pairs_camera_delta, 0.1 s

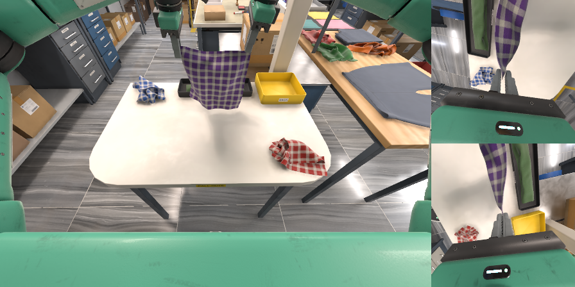R 104 -305 498, -14 46 88, 2 -89 46, 2. L -122 -298 514, -4 46 89, -1 89 -46, 10. Base. Head 0 52. Camera 488, 0 -61 -79

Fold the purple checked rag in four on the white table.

R: position x=+0 y=+12 z=+4 rotation rx=+0.9 ry=+0.0 rz=+0.0 grip=-2 | L: position x=+0 y=+12 z=+4 rotation rx=+0.8 ry=+0.2 rz=-0.2 grip=-4 | base forward=+0 left=+0 turn_left=+0.0
